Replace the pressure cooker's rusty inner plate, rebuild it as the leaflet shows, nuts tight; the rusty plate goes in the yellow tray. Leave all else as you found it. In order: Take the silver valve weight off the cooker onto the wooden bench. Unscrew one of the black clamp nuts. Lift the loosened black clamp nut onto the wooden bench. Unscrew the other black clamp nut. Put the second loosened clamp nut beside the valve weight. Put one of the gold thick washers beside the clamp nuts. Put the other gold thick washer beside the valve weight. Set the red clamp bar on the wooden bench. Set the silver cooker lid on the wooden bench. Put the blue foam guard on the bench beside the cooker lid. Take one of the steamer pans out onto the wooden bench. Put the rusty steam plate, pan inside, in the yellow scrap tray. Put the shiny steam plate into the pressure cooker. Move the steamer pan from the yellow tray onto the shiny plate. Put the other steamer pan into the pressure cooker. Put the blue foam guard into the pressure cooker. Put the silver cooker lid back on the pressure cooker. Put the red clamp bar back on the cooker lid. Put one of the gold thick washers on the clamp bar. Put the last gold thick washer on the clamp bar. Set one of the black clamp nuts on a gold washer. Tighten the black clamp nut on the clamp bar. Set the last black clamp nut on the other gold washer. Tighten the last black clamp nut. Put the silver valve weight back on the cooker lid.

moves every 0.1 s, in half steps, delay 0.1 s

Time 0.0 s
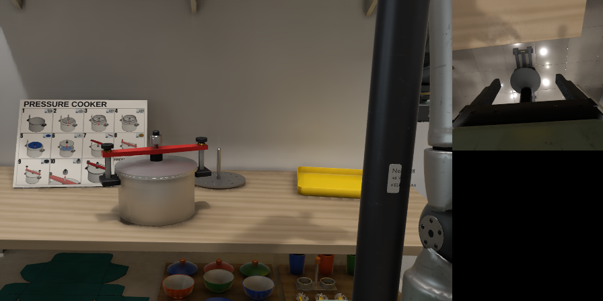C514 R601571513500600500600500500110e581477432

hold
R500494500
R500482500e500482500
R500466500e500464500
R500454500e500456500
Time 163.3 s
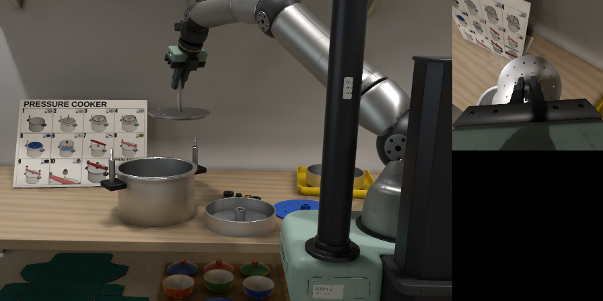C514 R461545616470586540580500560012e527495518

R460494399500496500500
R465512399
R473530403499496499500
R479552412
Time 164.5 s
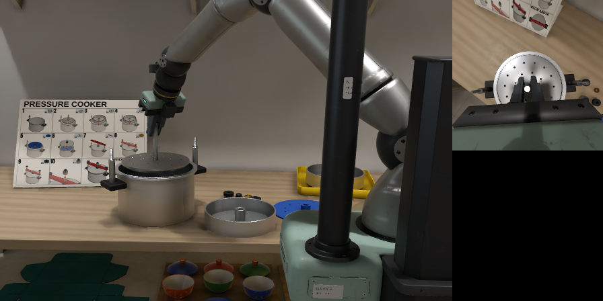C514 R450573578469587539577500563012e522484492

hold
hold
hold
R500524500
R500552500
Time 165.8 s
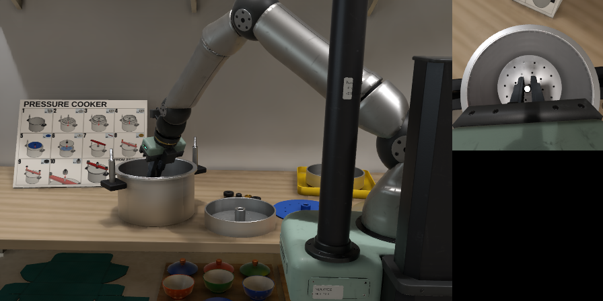C514 R450605578469587539578500563012e514496500

R501510499
hold
hold
hold
R500500500500500500524
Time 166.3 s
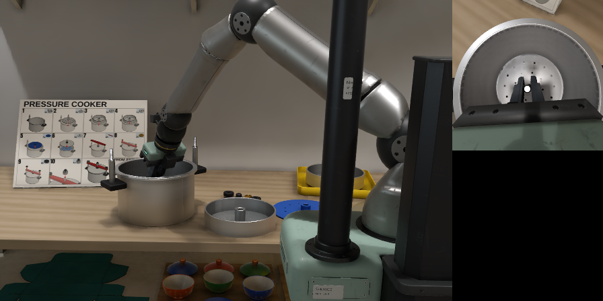C514 R450607578469587539577500563012e514498502

hold
hold
hold
hold
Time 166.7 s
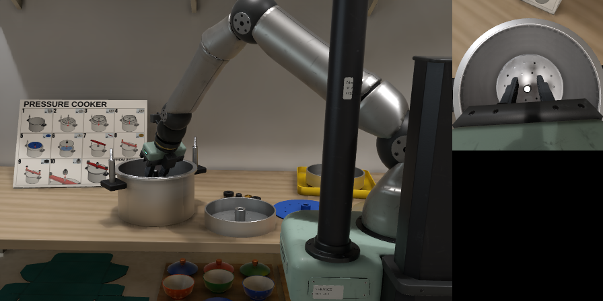C514 R450607578469587539577500563036e514498502

hold
R500472500
R500442500
R500432500
R503438500499500499508
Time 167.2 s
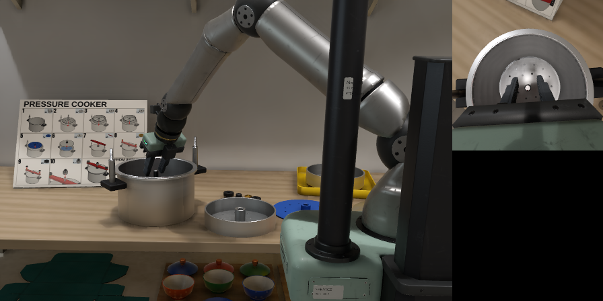C514 R450599578468587539577500563036e515495500

R527454501497500497500
R555468500494500495500e532464495
R582478500491500495500e544460503
R596482502491500495500
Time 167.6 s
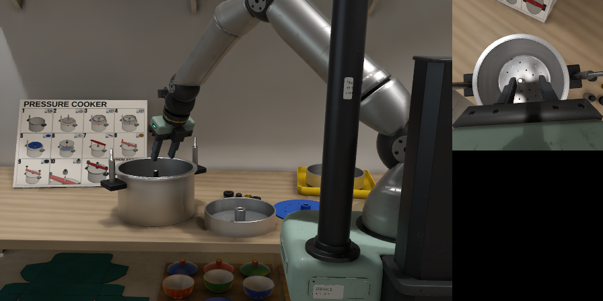C514 R459589578471589536577500563044e521488498

R605486505493500493500
R605488508493500493500
R604490512491500495500
R605492516491500495500
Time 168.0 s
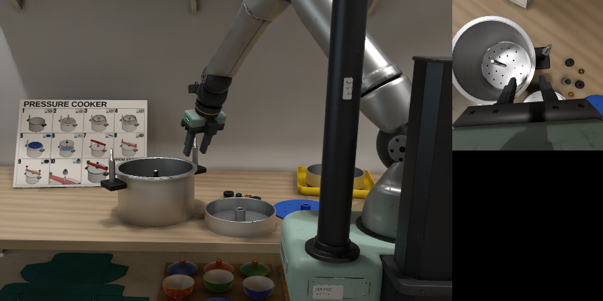C514 R481586579475592531577500563044e534478500

R603494519493500493500
R603496522493500493500
R603496528493500493500
R601496529493500493500
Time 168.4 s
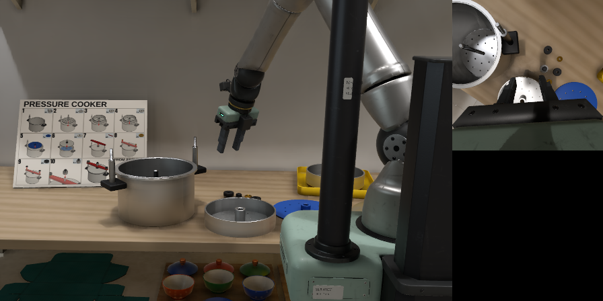C514 R504585584479594526577500563044e546473504

R599496535493500493500e532498522
R599498538494500495500e528502526
R598500542494500495500
R595502545493500493500
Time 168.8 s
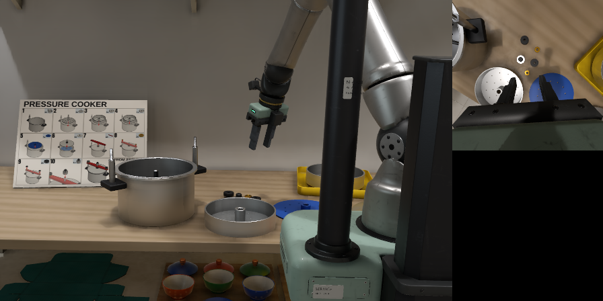C514 R526584591483596521577500564044e554473509

R592502551493500493500
R591502552493500496500
R590502554493502496500
R587504557494502495500
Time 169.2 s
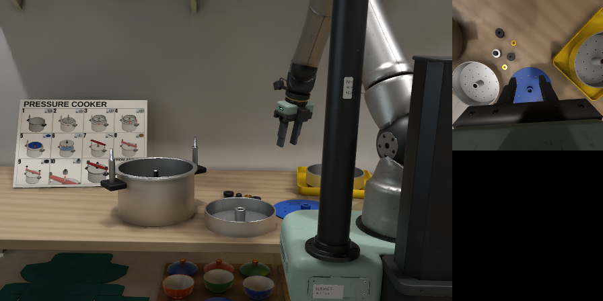C514 R547585603486598515577501564044e560476517

R583506564494500495500
R583506567494500495500
R580508567493500493500e517552557
R576510568493500493500
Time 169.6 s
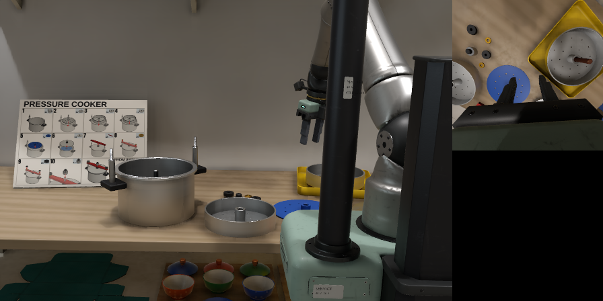C514 R565586617491599510577501563044e566484529

R575514572494500495500
R575516575496500493500
R569522576494500492500
R560528573493500493500
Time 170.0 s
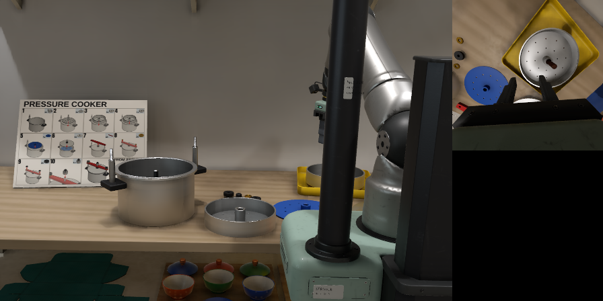C514 R582589633496600505577500564044e572499543

R549534556494500495500
R531536537496500496500
R513522518
hold
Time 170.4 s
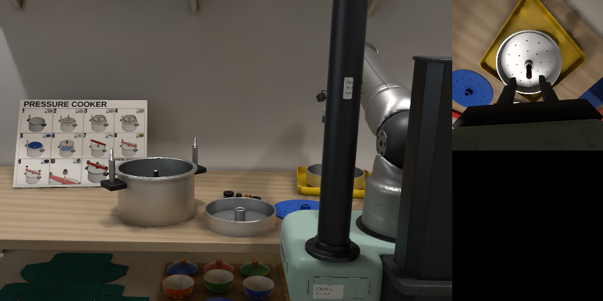C514 R591596643500600500577501564044e580521554

hold
hold
R499500501
hold
R500516500
